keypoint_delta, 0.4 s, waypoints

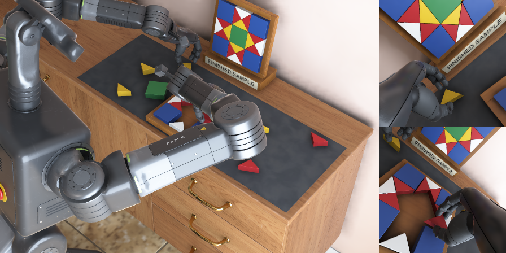R 41 1238 1240, 0 100 0, 66 0 75, 18, tips 15 29 124, 24 61 126, 6 62 125, -10 42 58, -22 42 52. L -14 1255 1492, 0 100 0, -74 0 -67, 33, tips 15 -23 124, 24 -70 125, 6 -71 126, -10 -40 66, -22 -39 60. Camera 1292, 0 72 69, 100 0 0

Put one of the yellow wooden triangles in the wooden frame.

R502509496509501512489501489t501507498i499496498m500497499r501499501l501499501 L500514500512501511489500490t500490499i499507499m500508498r500500498l501500498
